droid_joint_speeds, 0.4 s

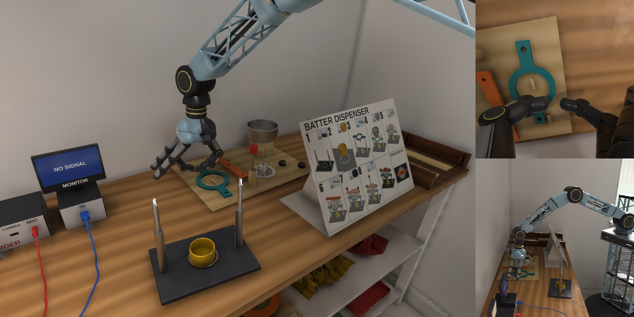R joints 22 62 5 68 -2 50 -61, 862 -270 63, 2 3 -100, 73 68 4, 18, tips 0 -23 158, 30 125 156, 0 19 160, -30 125 156. Torso joints 547. Camera 465 406 520, 32 -82 -47, -93 -37 2

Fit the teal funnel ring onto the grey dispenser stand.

[-0.02, 0.04, -0.02, 0.00, -0.01, -0.04, 0.01, 0.88, 0.000, 0.000, 0.000, 0.000, 0.000, 0.000, 0.000, 0.000, 0.000, 0.000, 0.000, 0.000, 0.000]
